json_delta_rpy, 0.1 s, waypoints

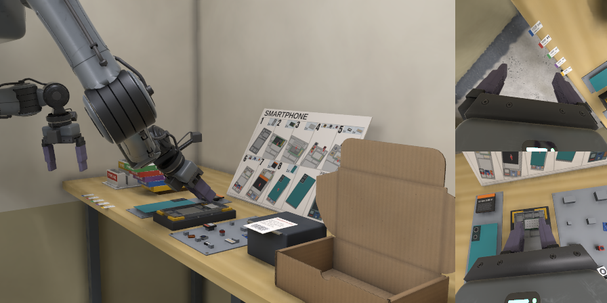R 499 -131 886, 72 2 -69, 3 -100 0, 32. L 273 243 928, 12 3 -99, 59 -81 5, 94. Base. Camera -178 -1126 1180, 60 79 -15, 80 -60 0

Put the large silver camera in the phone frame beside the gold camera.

{"right": {"position": {"x": -54.5, "y": -78.1, "z": -0.7}, "rotation": {"roll": -0.1, "pitch": 0.7, "yaw": 8.8}, "grip": 0.31}, "left": {"position": {"x": -0.5, "y": 0.3, "z": 0.4}, "rotation": {"roll": 0.1, "pitch": -0.3, "yaw": -0.3}}, "base": {"forward": 0.0, "left": -0.2, "turn_left": 0.0}}
